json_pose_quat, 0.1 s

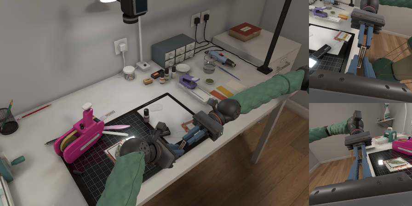R 595 188 186, 1 99 -13, 100 -1 1, 11. L 596 232 163, -1 -82 -57, -100 2 -1, 17. Camera 229 610 846, 60 -45 -66, -61 -79 -1
{"right": {"position": [0.595, 0.188, 0.186], "rotation": [0.464, -0.531, -0.530, -0.471], "gripper": 0.011}, "left": {"position": [0.596, 0.232, 0.163], "rotation": [0.328, 0.621, -0.633, 0.326], "gripper": 0.017}}

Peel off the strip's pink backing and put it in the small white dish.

{"right": {"position": [0.595, 0.186, 0.183], "rotation": [0.465, -0.531, -0.532, -0.467], "gripper": 0.008}, "left": {"position": [0.598, 0.233, 0.164], "rotation": [0.326, 0.625, -0.629, 0.329], "gripper": 0.009}}
